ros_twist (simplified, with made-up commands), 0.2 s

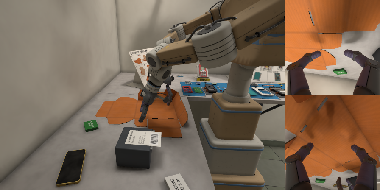R 389 -34 42, 15 16 -98, -73 68 0, 99, tips 0 -58 146, 0 57 146. L 483 160 47, 34 -12 -93, -2 99 -14, 57, tips 0 37 137, 0 -37 137. Base. Camera 414 800 412, 9 -92 -38, -100 -9 -1

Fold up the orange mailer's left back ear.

right_twist: {linear: {x: -0.003, y: -0.004, z: 0.003}, angular: {x: 0.00, y: 0.00, z: 0.00}}
right_gripper: {position: 0.100}
right_thumb: {thumb_x: 0.000, thumb_y: 0.000, thumb_z: 0.000}
right_index: {index_x: 0.000, index_y: 0.000, index_z: 0.000}
left_twist: {linear: {x: 0.000, y: 0.000, z: 0.000}, angular: {x: 0.00, y: 0.00, z: 0.00}}
left_gripper: {position: 0.058}
left_thumb: {thumb_x: 0.000, thumb_y: 0.000, thumb_z: 0.000}
left_index: {index_x: 0.000, index_y: 0.000, index_z: 0.000}
cmd_vel: {linear: {x: 0.000, y: 0.000}, angular: {z: 0.00}}
